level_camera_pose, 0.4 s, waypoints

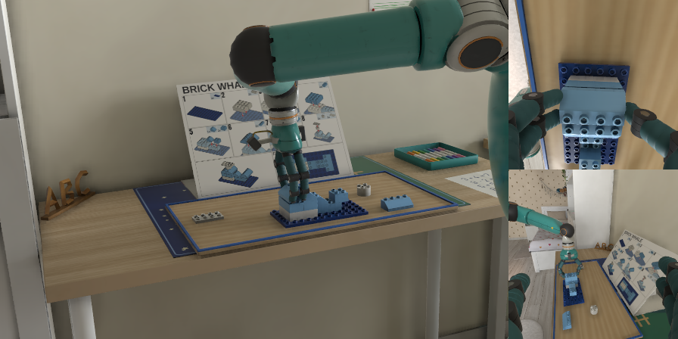R 509 106 1463, -99 12 -8, -9 -6 99, 126, tips 0 -75 146, 12 74 147, -12 74 147. L 57 412 1304, 6 100 2, -31 0 95, 57, tips 0 37 145, 12 -38 146, -12 -37 146. Base. Camera 1228, -1 27 96, 100 5 0
R627527616401512492491494599126t500500500i500500500m500500500 L514603576506600502469500595057t500500500i500500500m500500500 B500500500

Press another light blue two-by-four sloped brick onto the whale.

L515607575507600502469500595042t500473493i500522496m500522496
